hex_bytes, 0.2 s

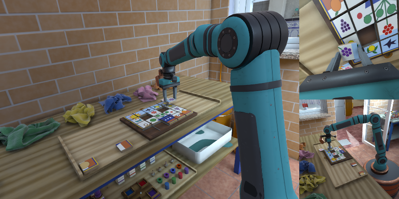R 85 379 952, 0 100 0, -90 0 -45, 53. Camera 457, -3 37 93, 100 9 0

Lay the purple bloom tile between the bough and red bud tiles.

8788D27FE8127EEC5D9AF
